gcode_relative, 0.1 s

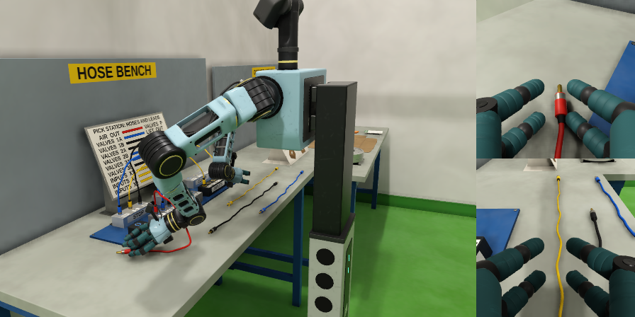R 345 -258 83, 1 -92 -40, -100 -1 0, 20, tips 19 -18 131, 19 18 131, -19 18 131, -19 -18 131. L 440 350 30, 75 49 -44, 55 -83 0, 20, tips 19 18 131, 19 -18 131, -19 -18 131, -19 18 132. Base. Camera -324 1145 574, 42 -87 -25, -90 -43 -2

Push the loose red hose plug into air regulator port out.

T1 G91 G1 X0.0 Y0.0 Z0.0 A0.0 B0.0 C0.0 S19.8
T2 G91 G1 X-0.7 Y1.5 Z-0.6 A0.0 B0.0 C0.0 S20.7
